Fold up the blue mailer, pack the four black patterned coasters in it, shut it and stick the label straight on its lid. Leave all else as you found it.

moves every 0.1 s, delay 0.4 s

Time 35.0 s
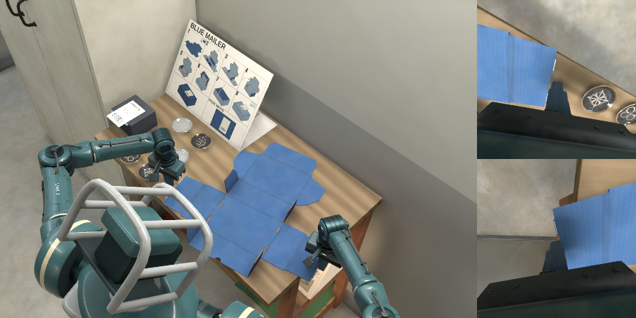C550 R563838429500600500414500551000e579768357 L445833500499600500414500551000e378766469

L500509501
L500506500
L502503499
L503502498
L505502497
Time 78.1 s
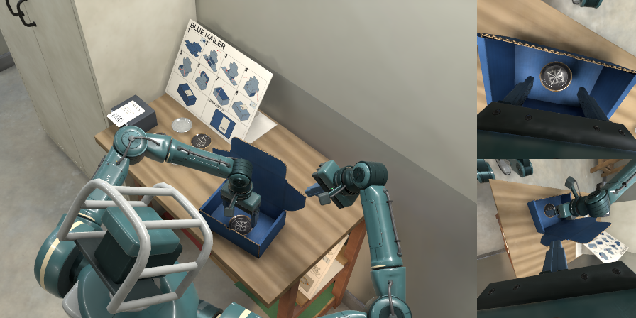C550 R547765444449579535435438545000e579751355 L502820464500600500417500556086e432744466

L459501532e462500506
L459501531e463502504
L458501531e464505503
L458501531e466504501
L459502531e468504499
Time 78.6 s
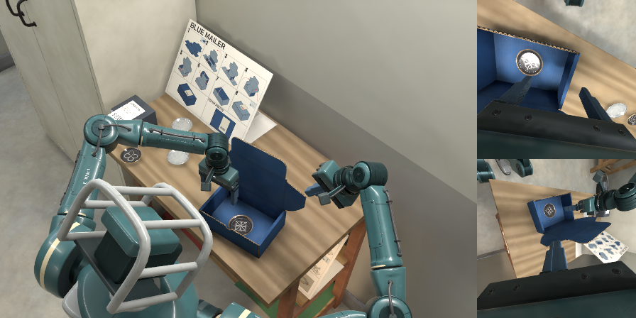C550 R547765444449579535435438545000e579751355 L485810477500600500417500556094e414737469

L459501532e470505498
L458501532e472505497
L459501531
L459501531
L459501531
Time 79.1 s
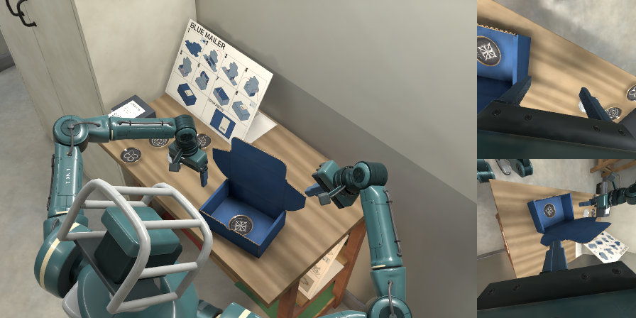C550 R547765444449579535435438545000e579751355 L462811494500600500417500556094e394739470

L458501531
L459501531e486504496
L459501531e490503497
L459501531e493505499
L459504531e496506500
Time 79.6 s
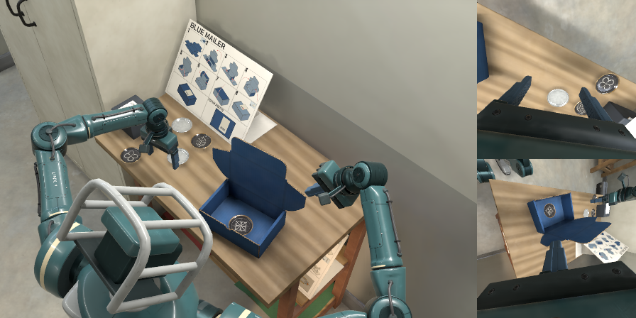C550 R547765444449579535435438545000e579751355 L436812513500600499417500556094e378744468

L461508530
L470518523
L480527516
L490526509
L497520503
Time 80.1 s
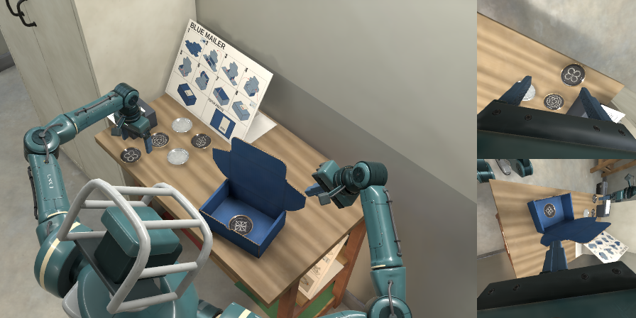C550 R547765444449579535435438545000e579751355 L413814530500600499417501556094e374747467

L499511500
L500503500
hold
hold
hold
